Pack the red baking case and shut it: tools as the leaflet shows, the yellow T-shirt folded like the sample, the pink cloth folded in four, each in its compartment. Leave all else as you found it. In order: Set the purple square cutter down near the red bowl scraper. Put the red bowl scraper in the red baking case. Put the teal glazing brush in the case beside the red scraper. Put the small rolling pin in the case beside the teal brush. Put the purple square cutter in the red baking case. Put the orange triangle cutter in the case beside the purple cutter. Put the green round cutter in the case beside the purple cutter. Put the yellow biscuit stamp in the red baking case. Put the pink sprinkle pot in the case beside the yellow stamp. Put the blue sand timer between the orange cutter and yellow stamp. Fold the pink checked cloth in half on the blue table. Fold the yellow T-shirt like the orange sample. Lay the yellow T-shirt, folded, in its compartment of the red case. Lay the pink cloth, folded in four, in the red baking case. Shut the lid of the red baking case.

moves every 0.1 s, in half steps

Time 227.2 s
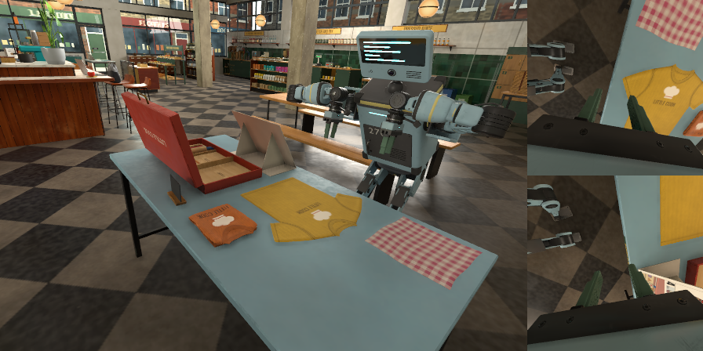C524 R590601595489599491425486435047e549556660 L635596525489599490425485435046e698548478

B500509500
B500507500
B500506500
B500504500
B500503500
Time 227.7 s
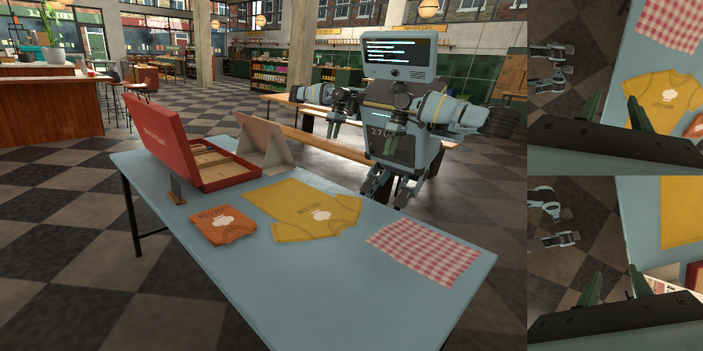C524 R592601592489599491425486435047e551556657 L637596522489599490425485435046e700548476

hold
B500501500
B500504500
B501507500
B501510500
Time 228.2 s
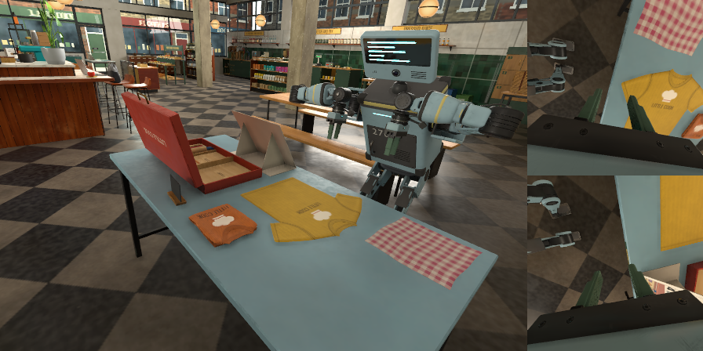C524 R593601591489599491425486435047e553556656 L638596521489599490425485435046e701548474

B501514500
B501517500
B501519500
B501522500
B501525500
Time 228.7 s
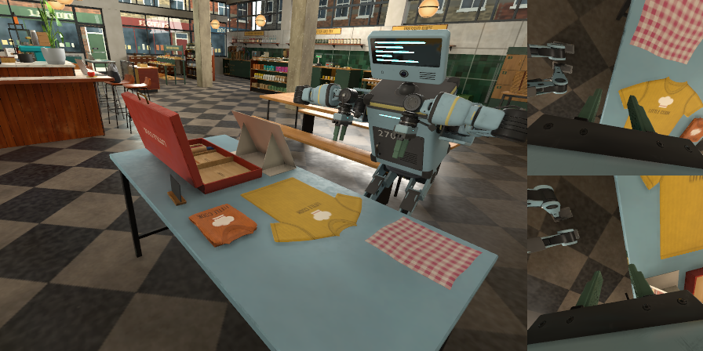C524 R599601583489599491425486435047e558556648 L644596513489599490425485435046e707548467

B501527500
B501529500
B501531500
B502533500
B502535500
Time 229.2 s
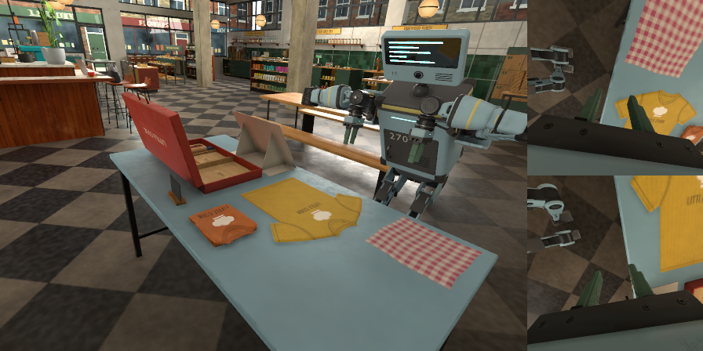C524 R608601572489599491425486435047e569556635 L653596502489599490425485435046e717548454

B502536500
B502537500
B502538500
B502539500
B501539500
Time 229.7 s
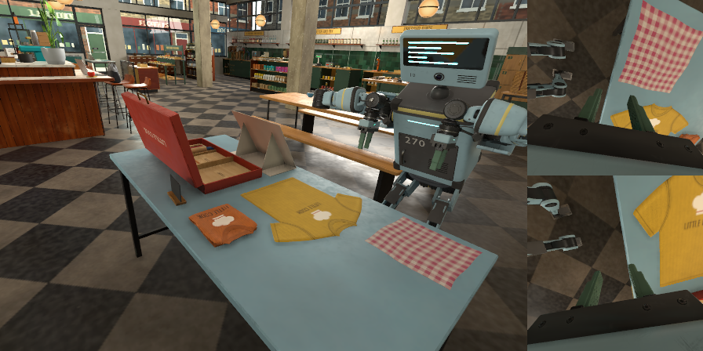C524 R622601554489599491425486435047e582556619 L667596484489599490425485435046e730548438

B501539500
B502538500
B502538500
B502537500
B502536501
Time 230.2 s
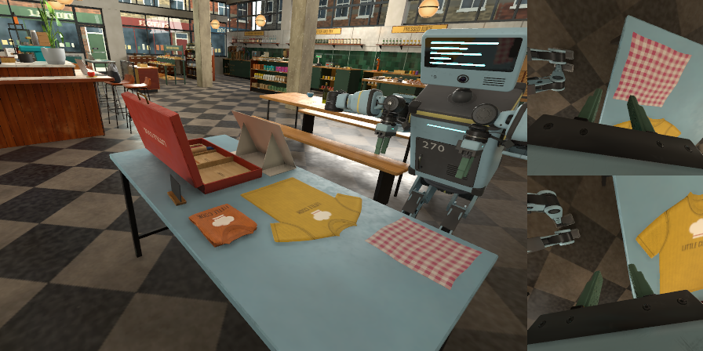C524 R636601538489599491425486435047e595556603 L680596467489599490425485435046e743548421

B502535501
B502533500
B501531499
B501529500
B501527500
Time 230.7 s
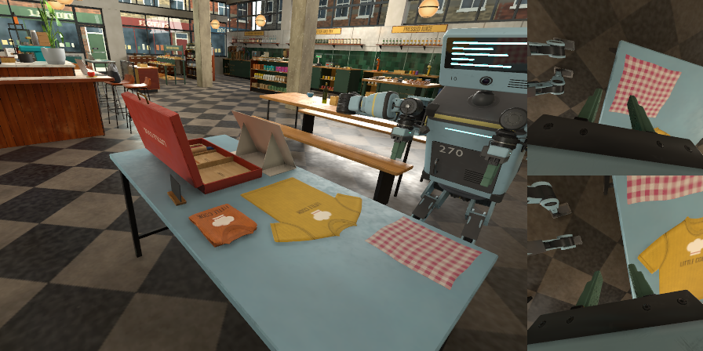C524 R647601524489599491425486435047e606556588 L692596453489599490425485435046e755548407

B501525500
B501522500
B501519500
B501517500
B501514500
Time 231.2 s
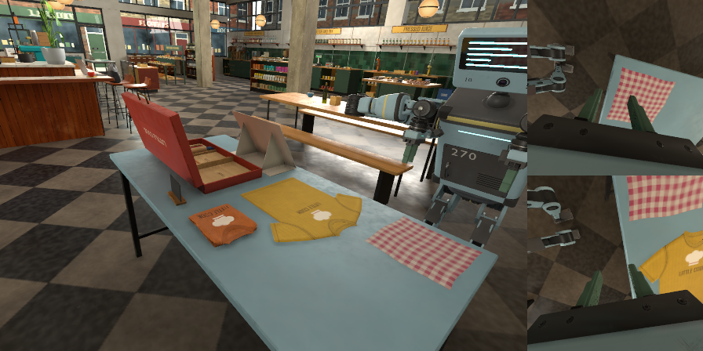C524 R654601514489599491425486435047e613556579 L699596444489599490425485435046e762548398

B501510500
B500507500
B500504500
hold
hold
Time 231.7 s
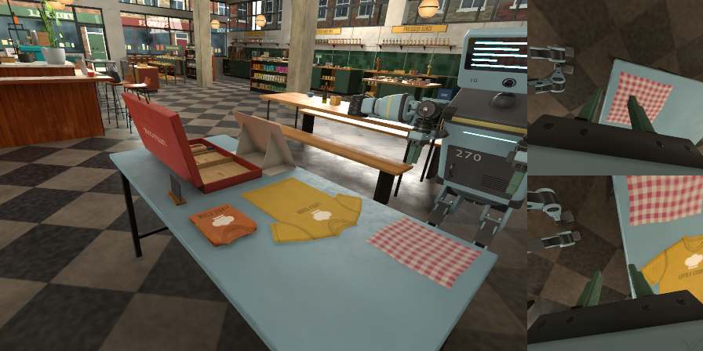C524 R657600512489599491425486435047e616556576 L701596441489599490425485435046e764548395

hold
B503500499
B513500496
B526500493
B533500491
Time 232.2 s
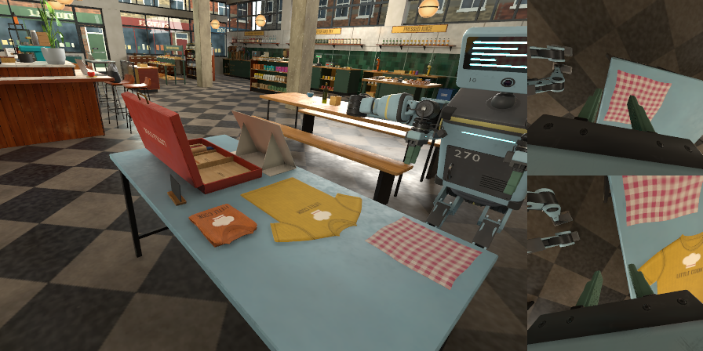C524 R653600510489599491425485436047e612556575 L697596439489599490425485436046e759548391

B527500492
B512500496
hold
hold
hold
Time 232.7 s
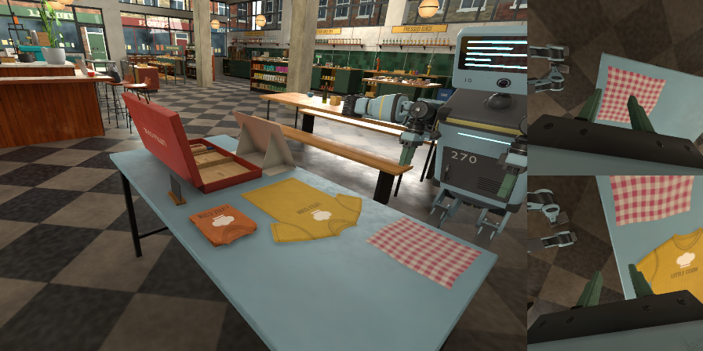C524 R647600507489599491424486437047e607556572 L690596435489599490424485437046e751548387

hold
hold
hold
hold
hold
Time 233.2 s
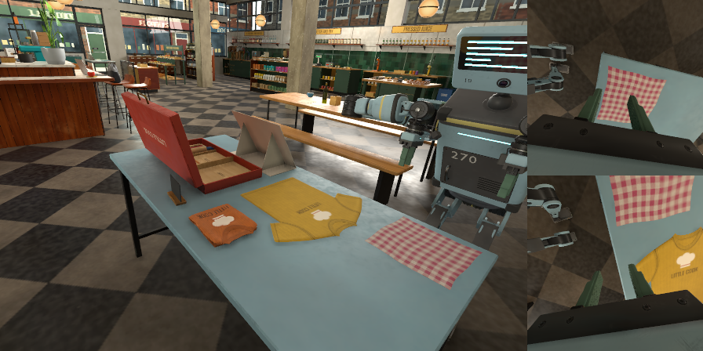C524 R647600506489599491424486437047e607556572 L690596435489599491424485437046e751548387

R498500496 L496502497
R490502480 L487506491
R479506459502500499500 L472512480501500497500
R466510437503500496500 L456522471503500496500
R457514423503500496500 L446530464504500496500
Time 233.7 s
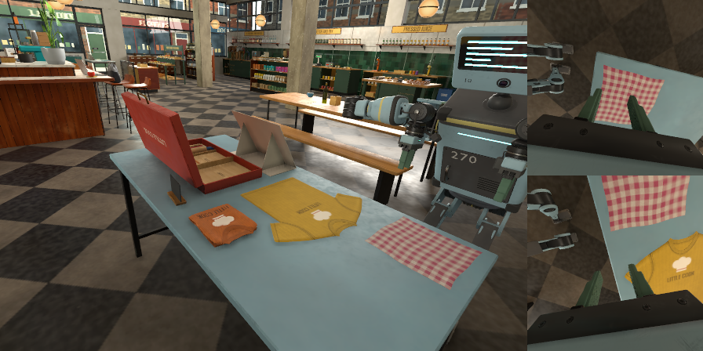C524 R642602498491599492423488437047e607558566 L684599431490599492424487437046e749550387

R456520421503500496500 L444532463504500496500
R460522424e502510445 L445534463503500496500
R459526427502500499500e503510447 L448536463504500498500e473518509
R459530431504500498500e505512448 L449538465504500498500e473514509
R460534433503500496500e507514452 L452538466501500497500
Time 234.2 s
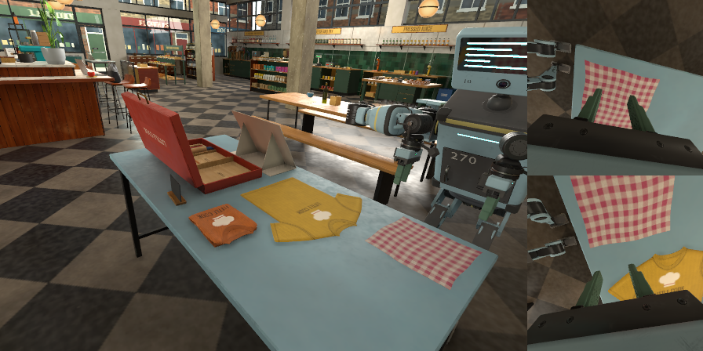C524 R631608477494600496423493437047e607561551 L669608421494600496423493436046e741556389

R460538437501498497500 L453542468503500496500
R460542442501498497500 L455546469503500496500
R461540446501500497500 L458544470503500496500
R461544450504500498500 L461546471504500498500
R461544453504500498500 L461546471504500498500
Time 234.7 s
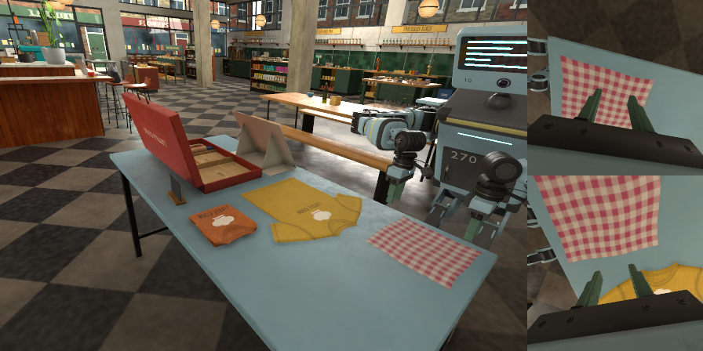C524 R620619462498600499423497436047e610567538 L656620412498600499423498436046e732563392

R460546455501500497500 L462548470503500496500
R460546460501500497500 L463550471
R460550464 L466552472500500500500
R461554466 L469556473
R462564470e520524463 L470560475500498500500
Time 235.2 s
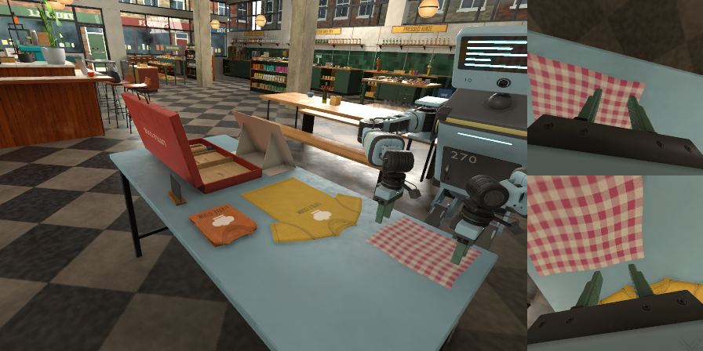C524 R610631452500600500423500436047e615574527 L647633405500600500423500436046e723571398

R467568474 L473560478
R476558479 L478548482
R484540486 L485532488
R492520493 L493516495
L499504498
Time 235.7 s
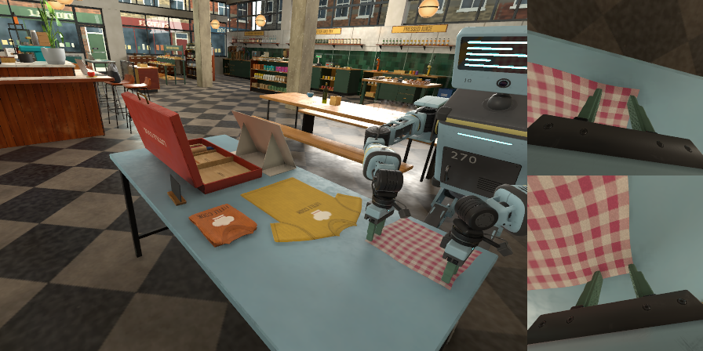C524 R603646446500600500423500436047e620580520 L641646400500600500424500436046e717577403

R500500500
hold
hold
R500502500 L497504499
R502506499 L496506497
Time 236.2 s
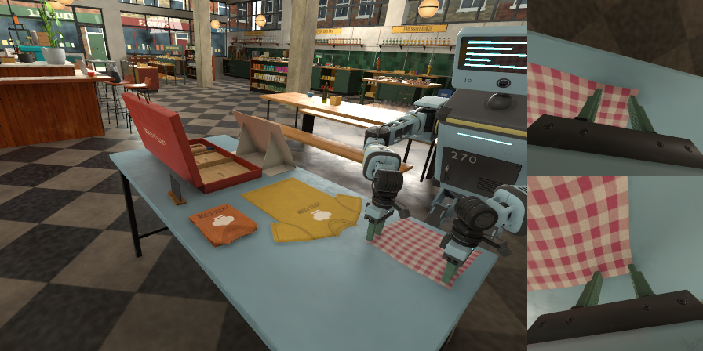C524 R603646446500600500423500436047e620580520 L641646399500600500424500436046e717577403

R502508499 L496508497
R501506497 L496506500
R501506497 L497506499
R502506499 L500508500
R500506500 L500508500
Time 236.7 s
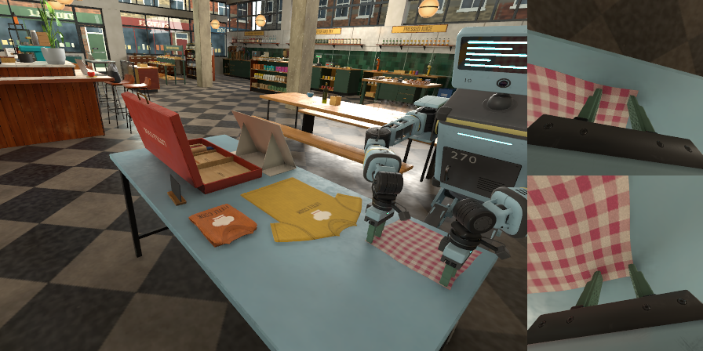C524 R603648445500600500423500436047e620581519 L640648399500600500424500436046e716578404

R500508500 L500508500
hold
hold
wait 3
R500508500500500500490 L500508500502502499492
R500506500500500500490
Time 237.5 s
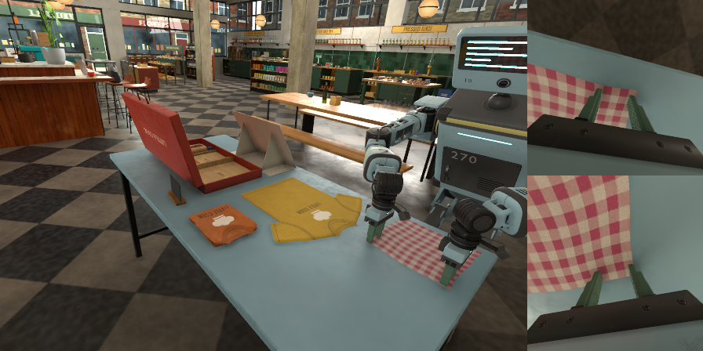C524 R603648445500600500423500436043e621581519 L640648399500600500423500436039e716578405

R500506500500500500497 L500508500500500500500
R499508498501500502504
R500508500501500502494 L503506501502500499496
hold
L500508500
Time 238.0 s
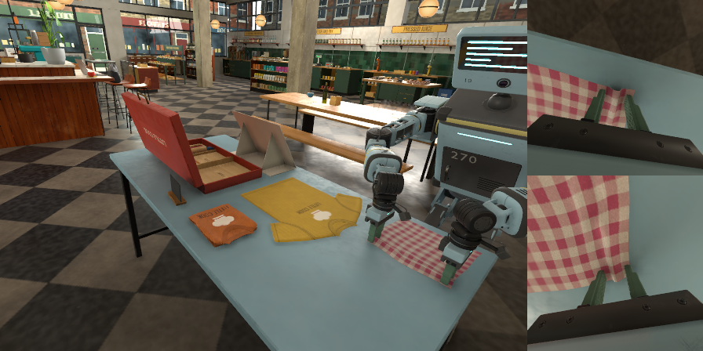C524 R603648445500600501423500436034e621581518 L640648399500600500423500436035e716578404

R497506499
R497506499498500501495 L502508499499500498494
hold
R498508501500500500494 L502508499500500500495
hold
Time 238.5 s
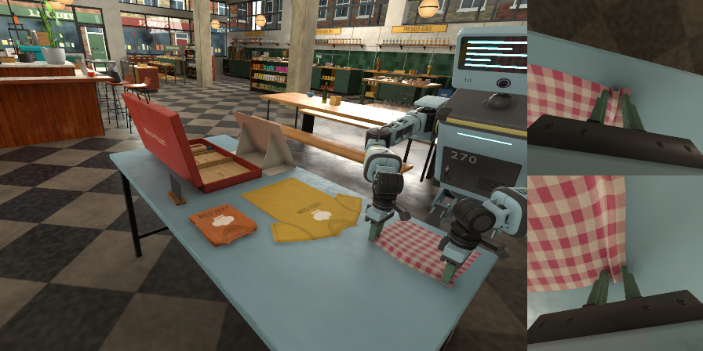C524 R603648445500600500423500436024e621581519 L640648399499600500423499436024e716578404

R498508501500500500495 L500508500502500499494
hold
R497508499500500500494 L500508500499500498495
hold
R500508500500500500496 L502508499502500499495
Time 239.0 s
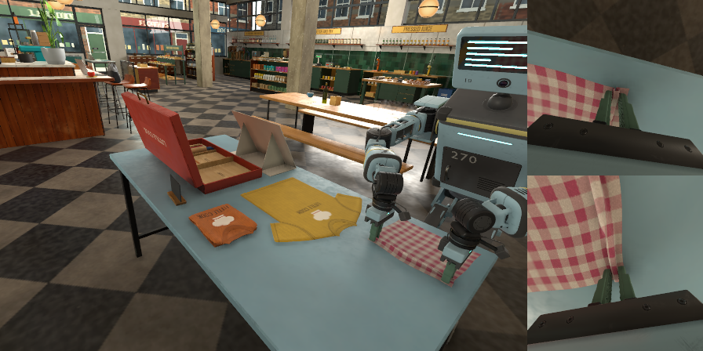C524 R603648445500600500423500436013e621581518 L640648399500600499423500436014e716578405

hold
R498506501500500500497 L502508499500500500497
hold
R498508501
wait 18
L502510499
hold
L502508499
hold
hold
hold
hold
hold
hold
hold
hold
hold
hold
hold
hold
hold
hold
hold
hold
hold
L502510499
hold
L502508499
hold
hold
hold
hold
hold
hold
hold
hold
hold
hold
hold
hold
hold
hold
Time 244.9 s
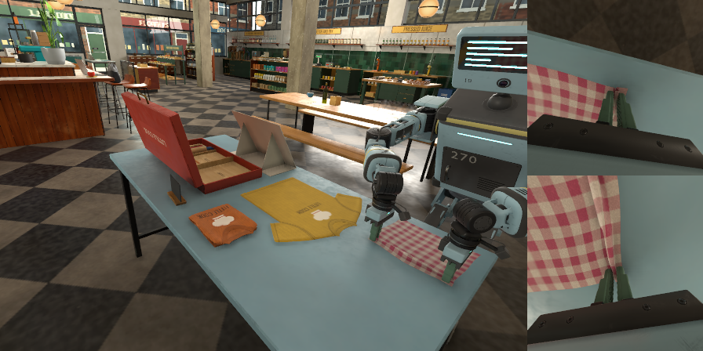C524 R603648445500600500423500436008e621581519 L640648399499600500423499436008e716578404

R501498502497500504500 L503500501498500501500
R504486503496500506500 L505488502497498504500
R507474505493500508500 L509474504495498507500
R512466510492500511495 L512466505493500508500
R516464510492500511500 L513464509491500509500
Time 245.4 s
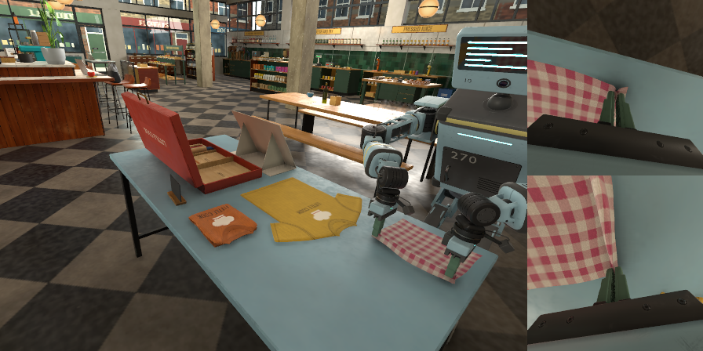C524 R605643447494600495424492436002e617578525 L642643400495600496424493436005e721575400

R517468512490500512500 L514466511490500512500
R521472514490500512500 L517470512488500513500
R521472516488500513500 L521472516488500513500
R524476517488500513500 L525476519489500514500
R526482521488500513500 L525480519489500514500
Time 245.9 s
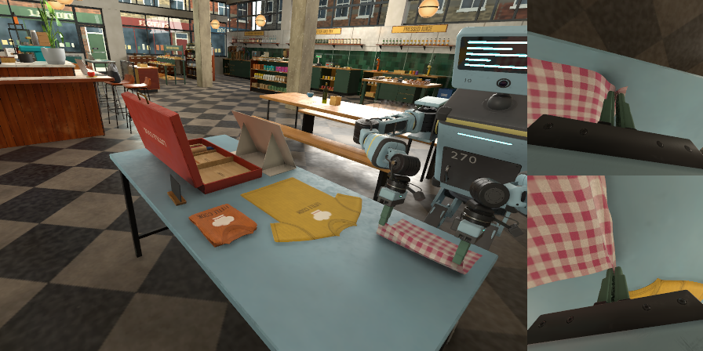C524 R611635451482597485425477438002e612575534 L648635404483597485425477437005e731570393

R528488520488500513500e488488530 L525488519488500513500
R527492518488500513500 L525492519488500513500
R525494519489498514500 L525492519489500514500
R526496521489498514500 L525494519489500514500
R521498516489500510500 L519496515490500512500
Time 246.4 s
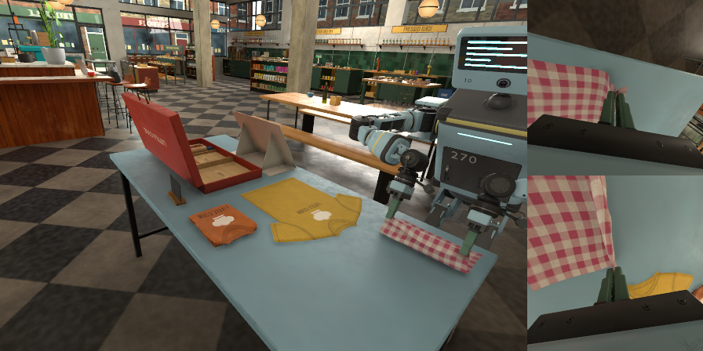C524 R618632456469592474430460441002e610573542 L655632410470592475429461441005e739569389

R514498511494500505500 L513500512494500505500
R507500505497500504500 L507502505496500502500
hold
hold
R500500500
hold
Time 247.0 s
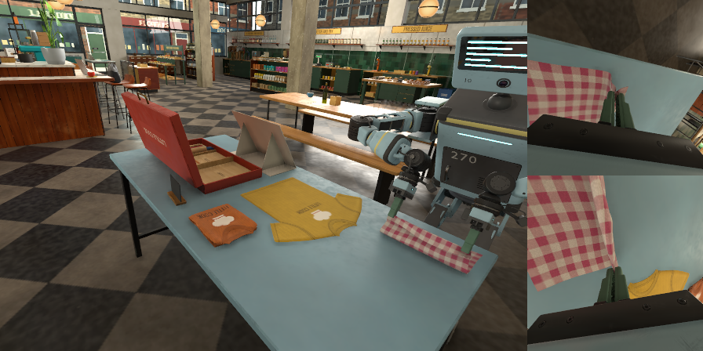C524 R620632458466590472431456442002e609574543 L657632411467590472431457442005e740569389

R503500501 L501500502
R511504508503500496500 L511502508503500496500
R521506516507500492500 L521506514506500495500
R529510521510500488500 L529510521509500491500
R535514525512500487500 L533514526510500488500e505496497
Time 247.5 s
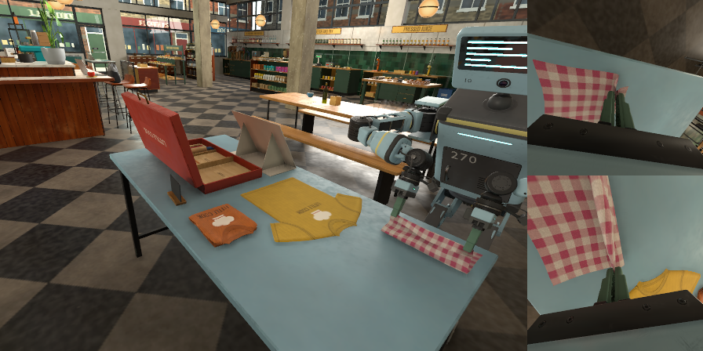C524 R625633461472593477429464440002e609574543 L662634415472593477429464440005e741569388

R530518525513500487500 L530516525511500486500
R526520521512502485500 L526518521512500485500
R521522516512502485500 L521522516514500484495
R518524513514500484500e502502495 L520524512514500484500
R515524512514500484500 L515524512512500485500
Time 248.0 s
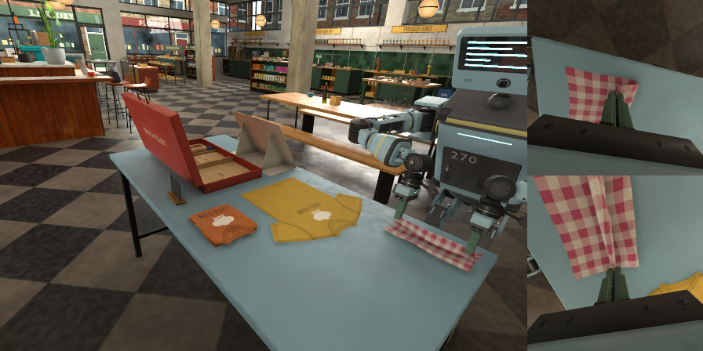C524 R631639466486598489424482437002e610576543 L668639420486598488425482437002e741570388

R514524511512500485500 L514526511512500485500
R512526510512500485500 L512526510514500484500
R509524509512500485500 L509522509512500485500
R507518505510500488500 L508518507510500488500
R504512504507500492500 L504512504507500492500
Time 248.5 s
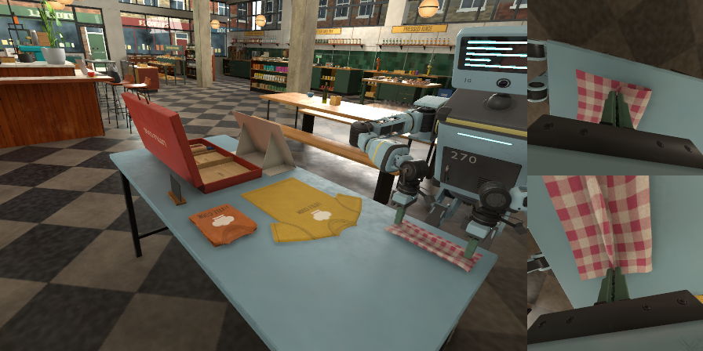C524 R634645468498600499423497436002e611580541 L671645422498600498423497436002e739574389

R503506501504500496500
R500502500 L500502500
hold
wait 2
R500500500501500497510 L502500499501500497510
R500498500 L503498501503500496500
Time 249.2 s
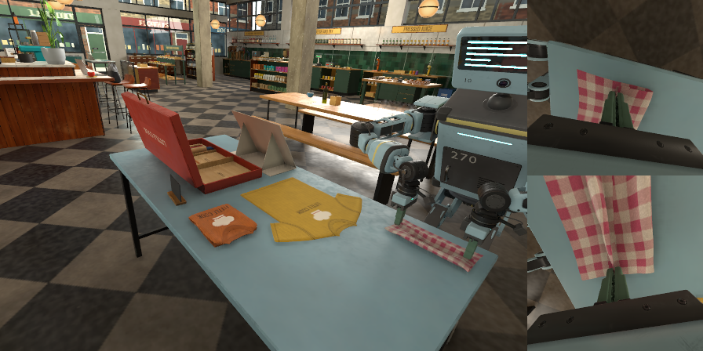C524 R634645469501600501423501436008e611580540 L671646422500600500423500436004e739575390

R506498504503500496500 L506498504504500496500
R513498509504500494500 L513500509505500493500
R517500512505500493500 L517500512505500493500
R515500512505500493500 L515500512506500495500
R517500512505500493500 L515500512505500493500
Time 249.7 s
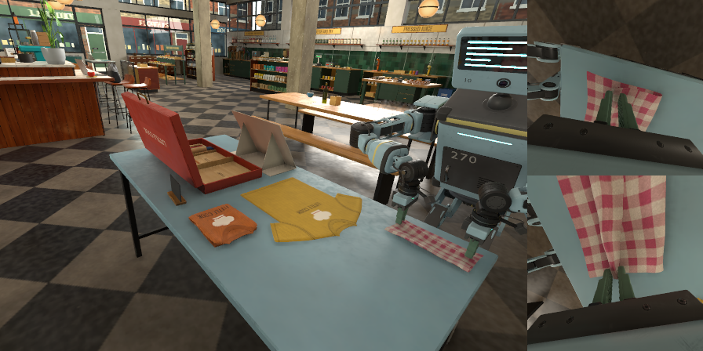C524 R638645471506600504423507436012e611581540 L674645425506600505424508436012e739575389

R517500512506500495500 L517500512505500493500
R518500513506500495500 L518500513506500495500
R518500513504500494500 L518500513504500496500
R518502513503500496500 L518500513503500496500
R519502515503500496500 L518500513503500496500
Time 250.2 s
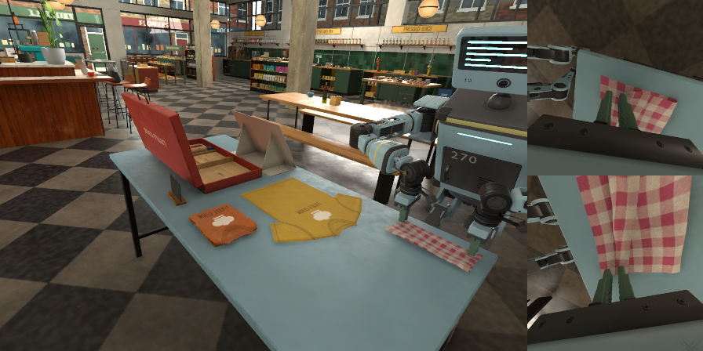C524 R642645474511599508424514437012e611582541 L679645428511599509424514436012e741576389

R519500515 L518500513
R518500513502500499500 L518500513
R519500515502500499500 L521500514501500497500
R521500514501500497500e499498503 L521500516
R521500516501500497500e498498505 L521500516502500499500
